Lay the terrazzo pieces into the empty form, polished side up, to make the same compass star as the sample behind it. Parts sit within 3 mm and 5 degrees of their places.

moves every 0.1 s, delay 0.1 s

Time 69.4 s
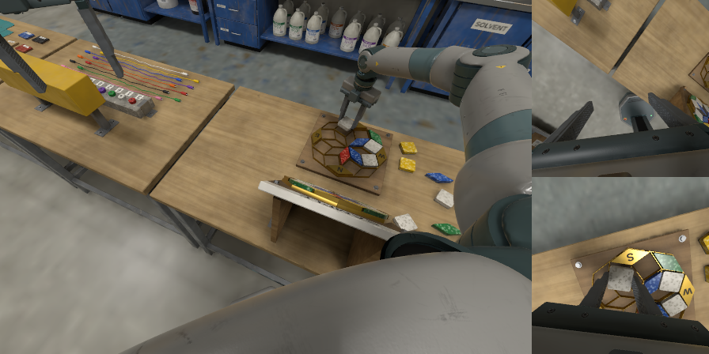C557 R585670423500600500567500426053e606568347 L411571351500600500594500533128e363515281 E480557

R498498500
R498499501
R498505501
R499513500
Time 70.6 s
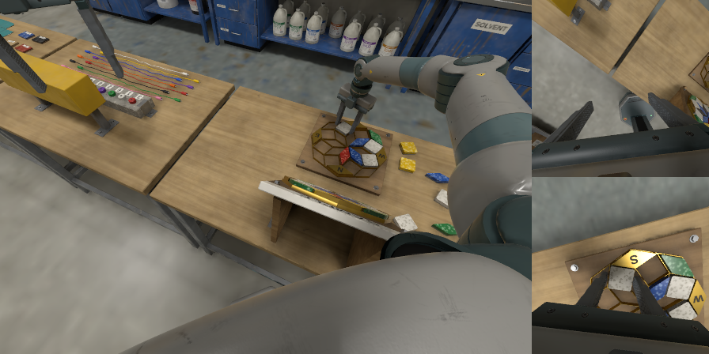C557 R584678424500600500568500426060e602573349 L411571351500600500594500533128e364515281 E480557

R506477496501496500500
R513475493501492500510
R525479489500487500500
R536483484500483500500
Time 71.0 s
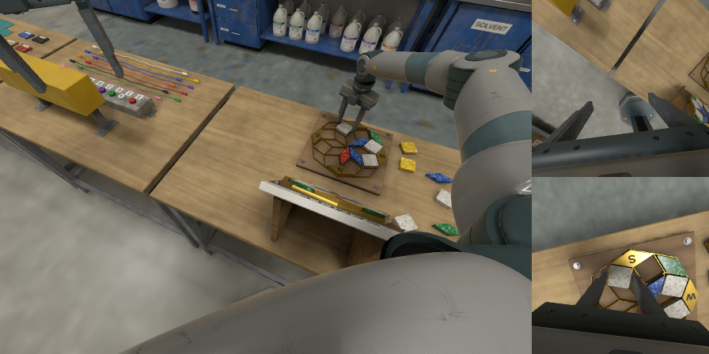C557 R586673423500600500570500428067e606570347 L411571351500600500594500533128e364515281 E480557

R548488481500481500500
R556492477500480500500
R562495475500480500500
R564497474500480500500
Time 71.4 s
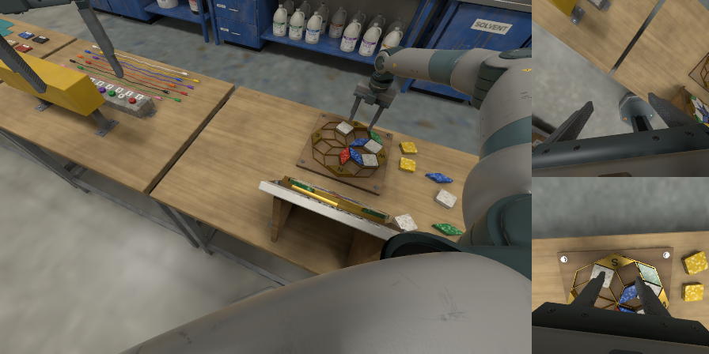C557 R599668418500600500582500443070e616567341 L411571351500600500594500533128e364515281 E480557

R564497474500481500500
R564498474500481500500
R564498474500481500500
R564499474500480500500
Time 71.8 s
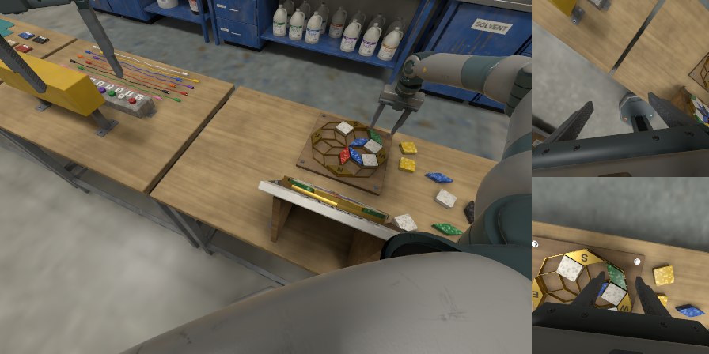C557 R619668411499600500592501462070e627565332 L411571351500600500594500533128e363515281 E480557

R559504476500480500500
R553509478500480500500
R541517483500481499500
R531521487500484499500
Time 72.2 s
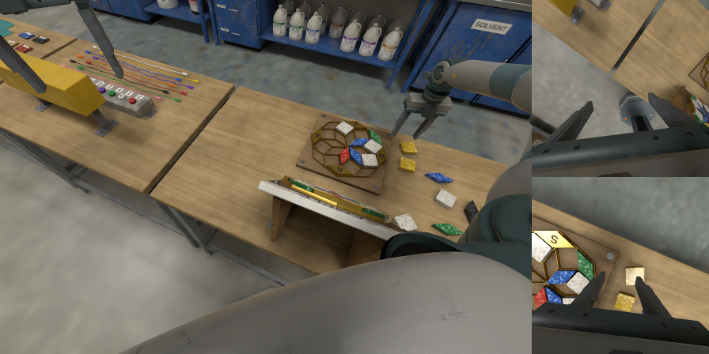C557 R638669403499600500599501483070e634566326 L411571351500600500594500533128e363515281 E480557

R518517492501489499500
hold
R502502497501497500500
R500499498500499500500
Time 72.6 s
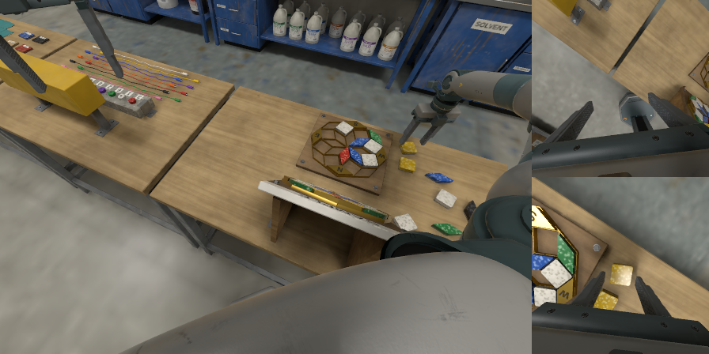C557 R646675400500600500600500497070e634569324 L411571351500600500594500533128e363515281 E480557

hold
hold
hold
R499505499
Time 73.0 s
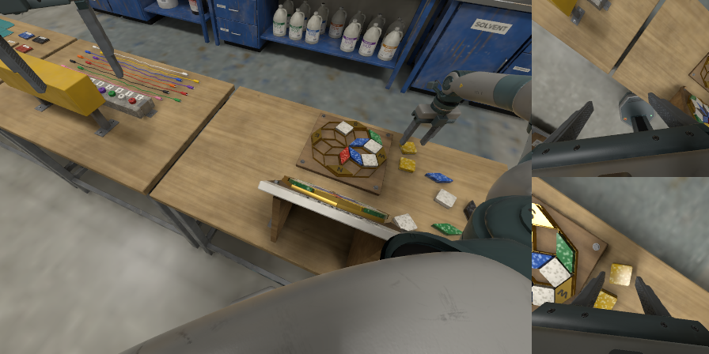C557 R646675400499600500600501498070e634569325 L411571351500600500594500533128e363515281 E480557

R499511499
R499516499
R499515500
R500512499
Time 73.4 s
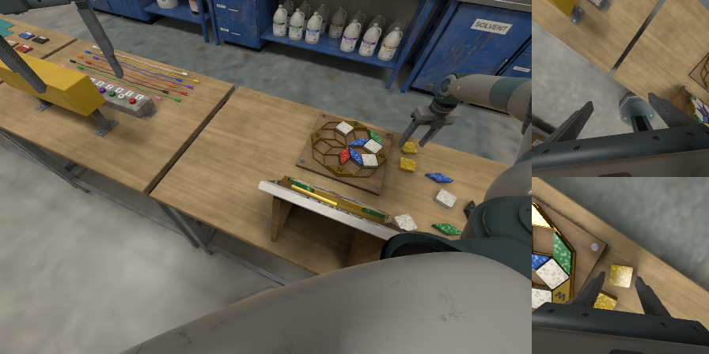C557 R646678400499600500600501498070e633571326 L411571351500600500594500533128e363515281 E480557

R500507499
hold
R499501498
hold
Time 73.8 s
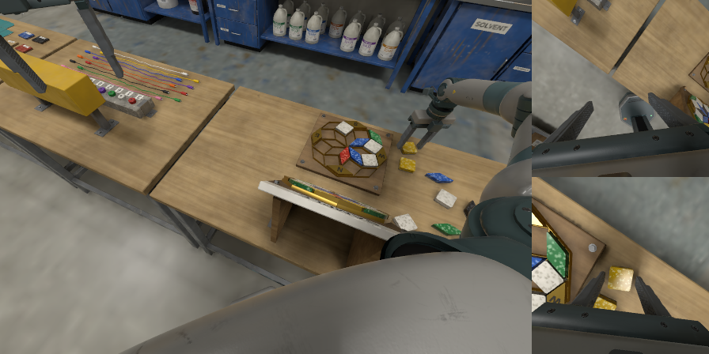C557 R646682400499600500600501498070e631573327 L411571351500600500594500533128e363515281 E480557

R499499498500500500460
R499498499500500500460
R499498499500500500460
R499498499500500500490
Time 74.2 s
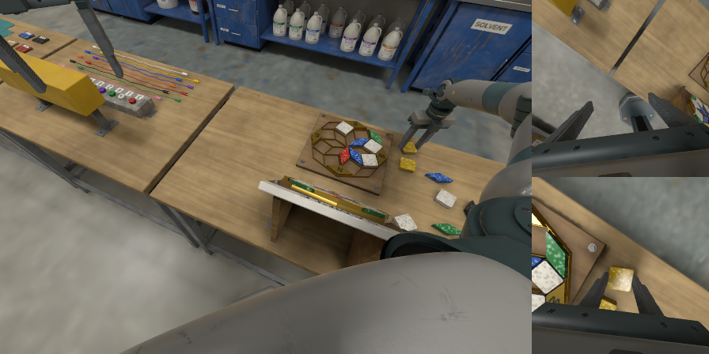C557 R646682400499600500600501498053e631573327 L411571351500600500594500533128e363515281 E480557

R499497499500500500490
R500490498500500500490
R499481498
R494471496501496500500e512479492
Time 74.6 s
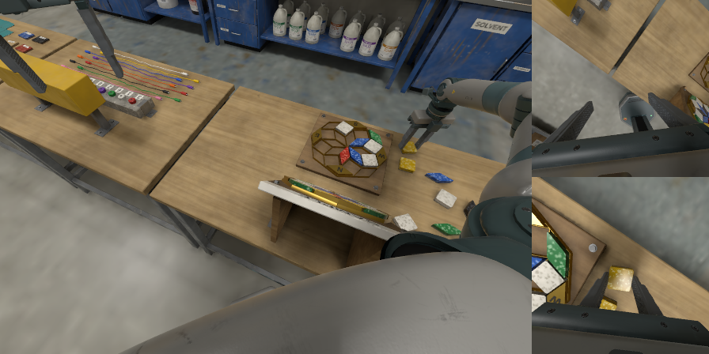C557 R646681400499600500600501498053e631573327 L411571351500600500594500533128e363515281 E480557

R485466493501492500500
R474467487500487500500
R461472482500484500500
R449480477500483500500
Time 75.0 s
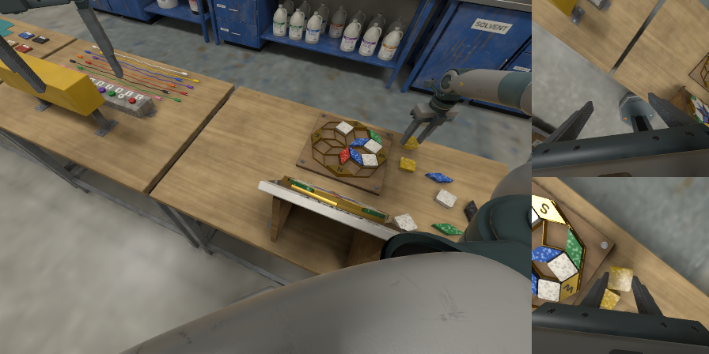C557 R643673399500600501600500505053e636566323 L411571351500600500594500533128e363515281 E480557

R440487474500482500500
R435492472500482501500
R433495472499482501500
R432497471499482501500
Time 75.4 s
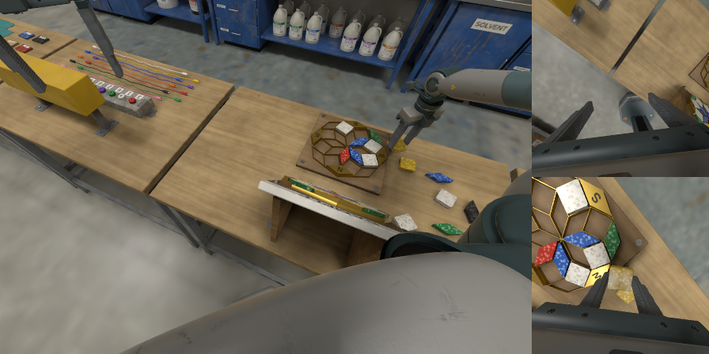C557 R623668391500600501597500526053e641561317 L411571351500600500594500533128e363515281 E480557

R432498471499481500500
R432498470500481500500e494500508
R433498471500481501500e491500512
R438500473500482501500
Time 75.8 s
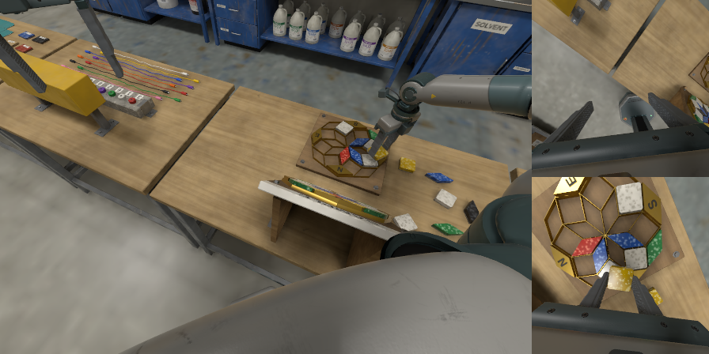C557 R602668383500600500589499545053e641561317 L411571351500600500594500533128e363515281 E480557

R445502476500482501500
R456506480500483500500
R467508485500485500500
R480506491500489500500
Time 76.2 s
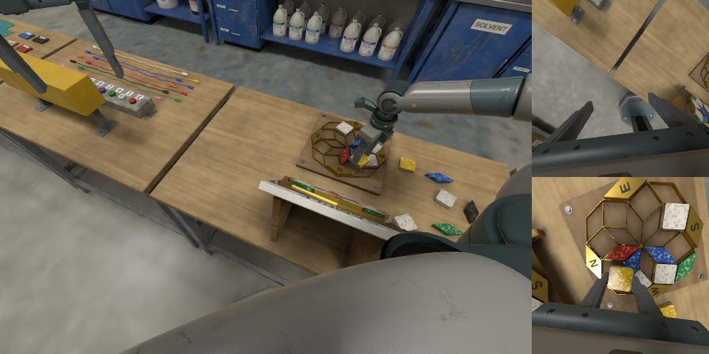C557 R585670376500600500579500562053e638562321 L411571351500600500594500533128e364515281 E480557

R490503495
hold
hold
hold
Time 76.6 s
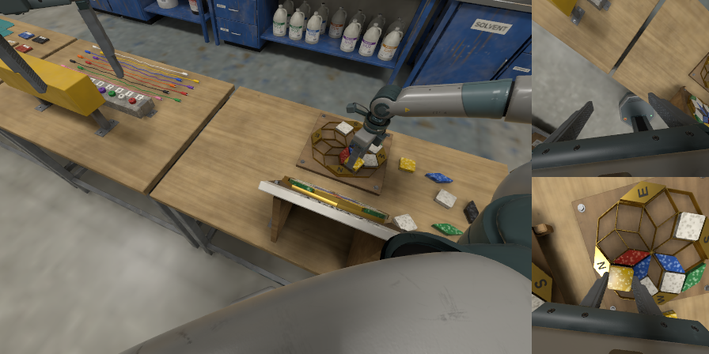C557 R582671375500600500574500567053e637563323 L411571351500600500594500533128e363515281 E480557

hold
R499503499
R499508499
R500511499
R500511499
R500508499
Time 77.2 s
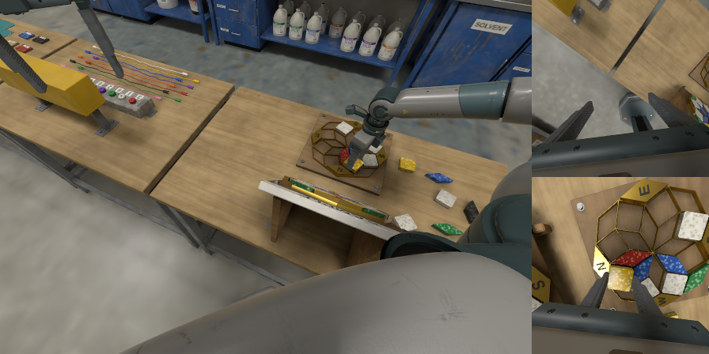C557 R582673375500600500574500567053e636564324 L411571351500600500594500533128e363515281 E480557

R499506498500500500510
R499503498500500500507
hold
R500499499
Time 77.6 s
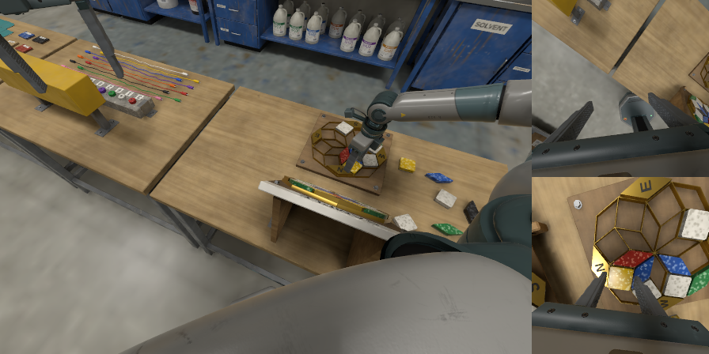C557 R582676375500600500574500567062e635565324 L411571351500600500594500533128e363515281 E480557

R500497499
R500490499
R500483498
R504479495
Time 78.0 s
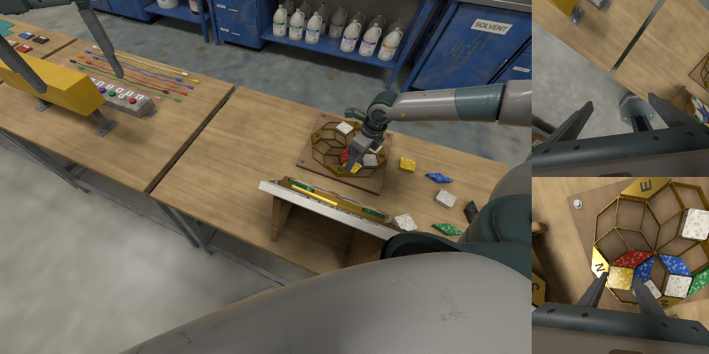C557 R582676375500600500574500567060e636565324 L411571351500600500594500533128e363515281 E480557

R510480489500499500493
R520484481
R529488472
R540492463500499500500
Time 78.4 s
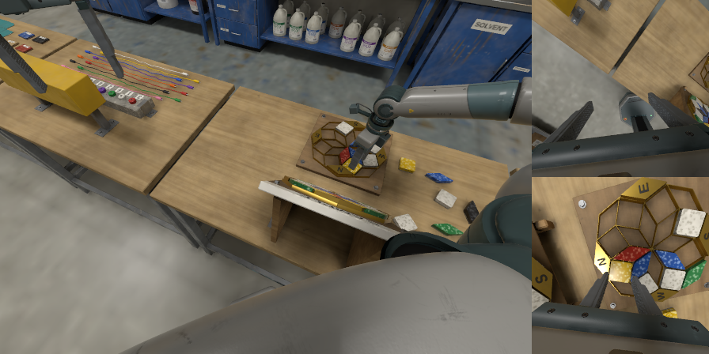C557 R584671373500600500574500568053e639562320 L411571351500600500594500533128e364515281 E480557

R546495457500498500500
R551497453
R552498452500498500500
R553498451
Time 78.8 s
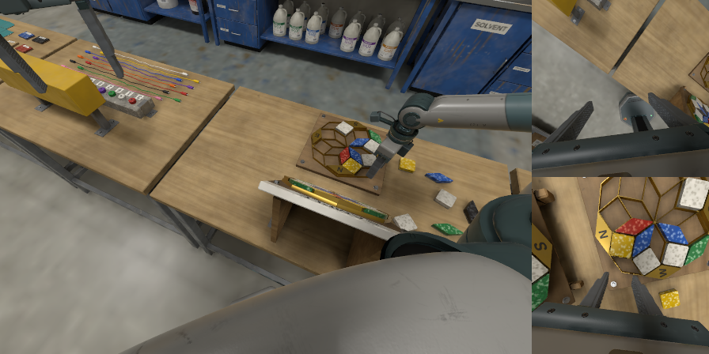C557 R598668361500600501572500569053e648558306 L411571351500600500594500533128e363515281 E480557

R552499452
R552499451499499500500e520483446 Le501502502
R552499451499498500500
R552499451
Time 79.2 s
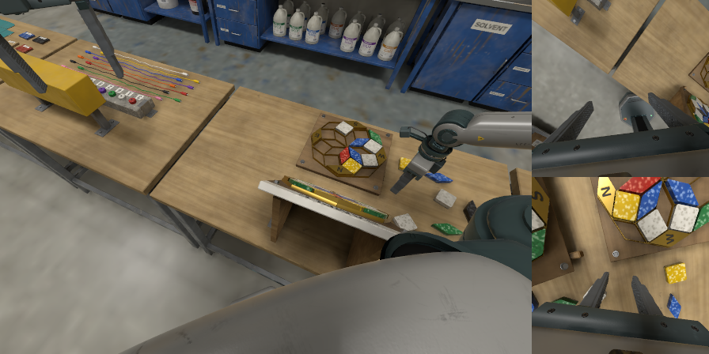C557 R614668346500600500572500570053e656552289 L411571352500600500594500533128e363515281 E480557

R552499451500498500500
R553499451e508483450
R552499452500498500500
R548504456
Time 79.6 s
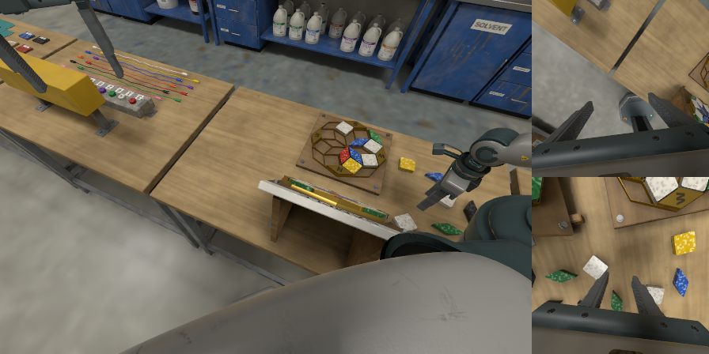C557 R630668331499600500570500571053e660546272 L411571352500600500594500533128e363515282 E480557

R543509460500498499500
R534517468
R525520477
R515517486e500505502
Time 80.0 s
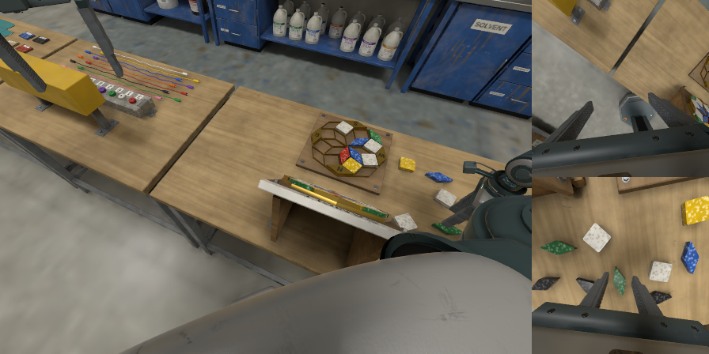C557 R644670318499600500569500573053e660541261 L411571352500600500594500533128e363515282 E480557

hold
hold
hold
hold
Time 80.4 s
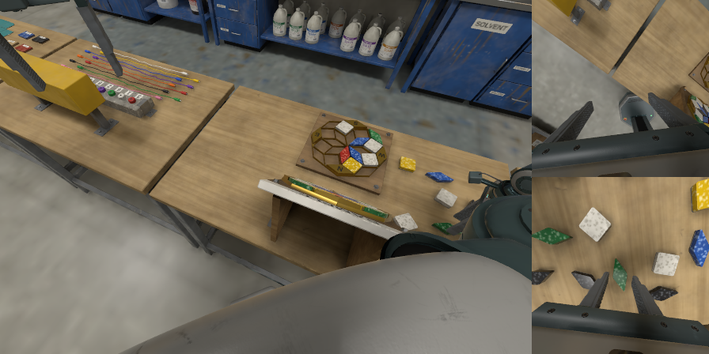C557 R648674315500600500569500573053e660541261 L411570352500600500594500533128e363515282 E480557

R500499498
R500503498
R500510498
R499515498
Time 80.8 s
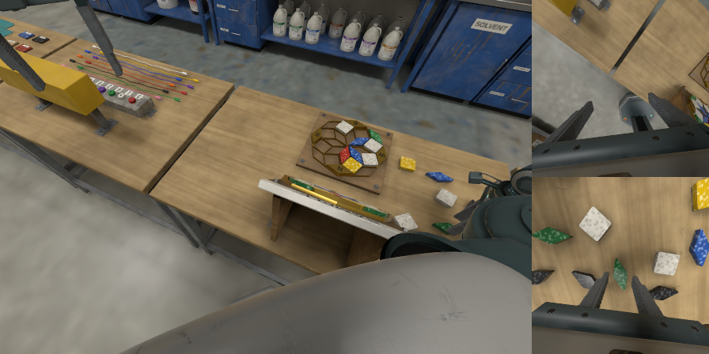C557 R648674314500600500569500573053e661542261 L411570352500600500594500533128e363515282 E480557

R499517499
R499514499
R499510499
R499506498
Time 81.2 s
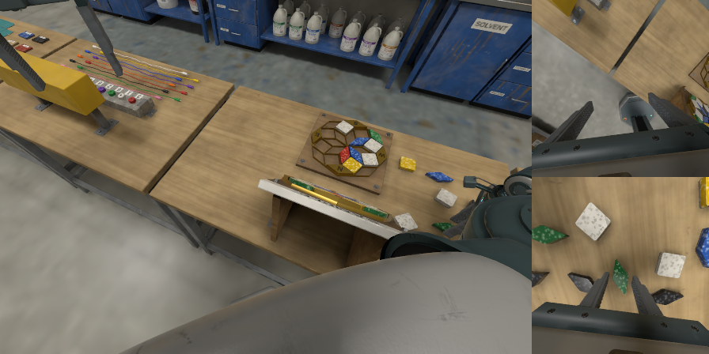C557 R648680314500600500568500573053e660543265 L411570352500600500594500533128e363515282 E480557

hold
hold
hold
R500499499500500500460
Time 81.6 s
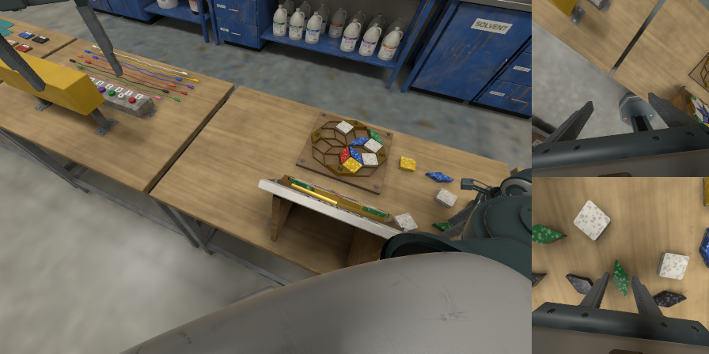C557 R648681314500600500569500573053e660544266 L411570352500600500594500533128e363515282 E480557

R500499499500500500460
R500499499500500500464
hold
R499494499
R499487499
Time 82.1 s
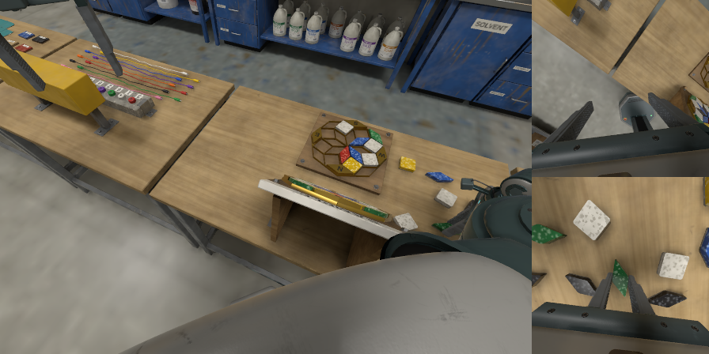C557 R648681314500600500569500573036e660544267 L411570352500600500594500533128e363515282 E480557

R497477502500499500500
R494469507500497500500
R488466516500494500500e501496489
R481470527500492500500e500501503
